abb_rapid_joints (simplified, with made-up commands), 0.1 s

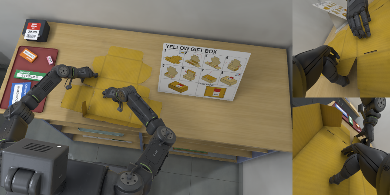R joints 46 22 -69 74 74 -47 -38, 512 -4 13, 1 3 -100, 25 97 3, 81, tips 13 -8 103, 18 89 104, 4 88 106, -11 90 102, -24 88 86. L joints 46 26 -54 53 94 -46 -64, 608 138 20, 8 -15 -99, -47 87 -17, 28, tips 13 -11 90, 13 -67 91, 5 -36 62, -8 -34 56, -18 -33 50. Torso joints 841. Base. Camera 76 -266 1303, 35 6 -93, 18 -98 0
T_ROB_R: MoveAbsJ [46.0,22.3,-69.4,74.4,73.6,-47.3,-38.2], v10, fine, tool0;
T_ROB_R: g_MoveTo 80.6;
T_ROB_R: Set_thumb [13.0,-7.6,103.0];
T_ROB_R: Set_index [17.7,89.0,104.3];
T_ROB_R: Set_middle [3.7,88.5,105.5];
T_ROB_R: Set_ring [-10.6,89.9,102.2];
T_ROB_R: Set_little [-23.6,87.9,85.7];
T_ROB_L: MoveAbsJ [45.7,26.2,-54.1,53.5,94.0,-46.4,-64.1], v10, fine, tool0;
T_ROB_L: g_MoveTo 28.4;
T_ROB_L: Set_thumb [13.1,-10.8,90.5];
T_ROB_L: Set_index [13.1,-67.4,91.2];
T_ROB_L: Set_middle [5.3,-36.2,62.5];
T_ROB_L: Set_ring [-8.0,-34.0,55.8];
T_ROB_L: Set_little [-18.0,-32.5,49.7];
Set_torso [841.4];
Set_base [0.0,0.0,0.0];

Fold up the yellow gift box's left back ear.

T_ROB_R: MoveAbsJ [45.9,21.8,-69.6,73.2,73.7,-47.5,-38.6], v50, fine, tool0;
T_ROB_R: g_MoveTo 80.3;
T_ROB_R: Set_thumb [12.8,-6.2,103.0];
T_ROB_R: Set_middle [2.7,88.4,106.5];
T_ROB_L: MoveAbsJ [45.4,27.6,-54.7,61.0,95.1,-43.2,-59.7], v300, fine, tool0;
T_ROB_L: g_MoveTo 28.2;
T_ROB_L: Set_thumb [13.4,-11.5,90.3];
T_ROB_L: Set_index [13.1,-67.6,91.3];
T_ROB_L: Set_middle [5.3,-36.1,62.5];
T_ROB_L: Set_ring [-8.0,-34.0,56.0];
T_ROB_L: Set_little [-17.8,-32.5,50.0];
Set_torso [839.5];
Set_base [0.1,0.1,0.0];
